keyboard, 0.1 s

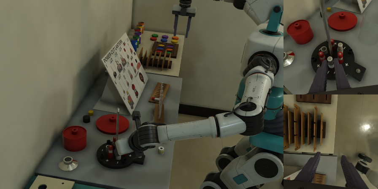R 273 580 1829, 0 100 0, 97 0 -25, 58. L -24 761 944, -33 73 60, 88 0 48, 19. Base. Camera 819, 3 48 88, 100 -7 0

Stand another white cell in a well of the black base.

L> r6 z8
